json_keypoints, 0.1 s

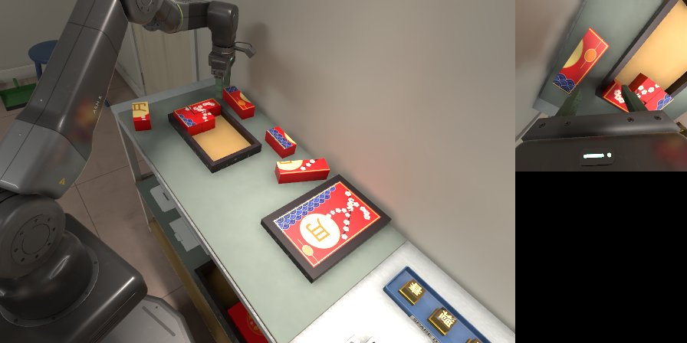R 756 154 107, 0 -1 -100, -92 -38 1, 75. Camera 54 -411 668, 60 33 -73, 57 -82 9
{"arm": {"points": [756.8, 155.1, 226.8, 800.0, 172.5, 106.5, 712.4, 136.3, 107.1]}}

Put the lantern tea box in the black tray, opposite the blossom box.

{"arm": {"points": [773.6, 147.9, 225.8, 820.8, 152.7, 105.9, 726.5, 142.9, 105.8]}}
